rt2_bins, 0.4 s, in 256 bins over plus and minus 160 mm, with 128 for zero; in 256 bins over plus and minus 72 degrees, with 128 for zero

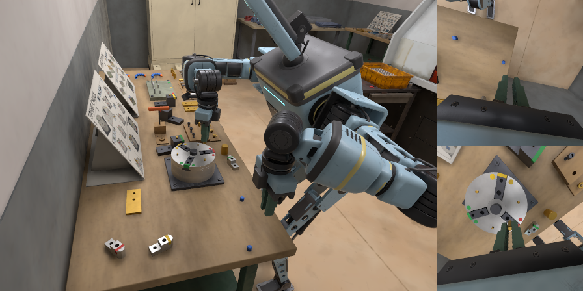R 424 18 144, 0 -1 -100, -54 -84 1, 9. L 379 427 182, -1 0 -100, 1 100 0, 12. Base. Camera 672 862 661, -29 -80 -53, -95 29 8

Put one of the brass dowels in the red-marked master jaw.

0 129 132 118 128 128 128 240 128 128 128 128 128 128 227 128 128 128
